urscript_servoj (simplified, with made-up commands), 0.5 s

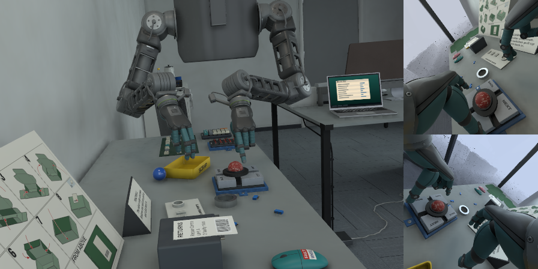R joints 15 23 -22 104 24 -71 5, 551 -172 113, 0 0 -100, 93 36 0, 75, tips 15 2 124, 23 92 125, 6 92 126, -10 40 66. L joints 28 6 -47 89 -3 -79 47, 556 -5 91, 0 0 -100, -100 0 0, 71, tips 15 12 123, 15 -104 124, 6 -43 74, -10 -40 66. Torso joints 434. Base. Camera 1639 -155 391, -98 4 -21, 5 100 -8
right: servoj([0.2598, 0.4001, -0.3775, 1.8200, 0.4246, -1.2461, 0.0946])
right: rq_move(56)
right: set_thumb([0.015, 0.002, 0.124])
right: set_index([0.023, 0.092, 0.125])
right: set_middle([0.006, 0.092, 0.126])
right: set_ring([-0.010, 0.040, 0.066])
left: servoj([0.4837, 0.1040, -0.8141, 1.5554, -0.0452, -1.3705, 0.8280])
left: rq_move(67)
left: set_thumb([0.015, 0.012, 0.123])
left: set_index([0.015, -0.104, 0.124])
left: set_middle([0.006, -0.043, 0.074])
left: set_ring([-0.010, -0.040, 0.066])
set_torso([0.434])
set_base([0.000, 0.000, 0.0000])

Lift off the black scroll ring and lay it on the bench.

right: servoj([0.1446, 0.5376, -0.2960, 1.9894, 0.5980, -1.2681, -0.0076])
right: rq_move(57)
left: servoj([0.5232, 0.0451, -0.8231, 1.4567, -0.0610, -1.3409, 0.8363])
left: rq_move(66)
left: set_index([0.016, -0.106, 0.124])
set_base([0.000, 0.000, 0.0001])
